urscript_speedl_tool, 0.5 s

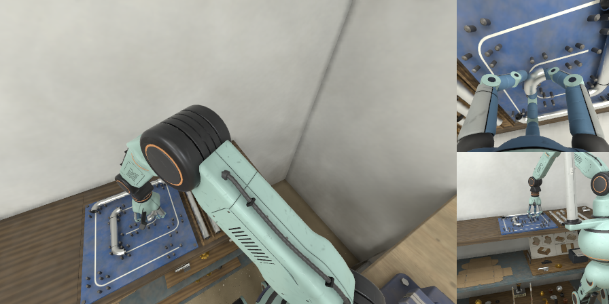R -299 679 322, -8 100 2, -95 -8 30, 25, tips 0 -19 145, 19 10 146, -19 10 146. Base. Camera 1528, 0 71 70, 100 0 0

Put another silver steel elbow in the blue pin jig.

speedl(in_tool([0.000, -0.004, 0.039, 0.00, 0.00, 0.00]), a=5)
rq_move(236)
set_thumb([0.000, 0.000, 0.000])
set_index([0.000, 0.000, 0.000])
set_middle([0.000, 0.000, 0.000])
set_base([0.000, 0.000, 0.000])
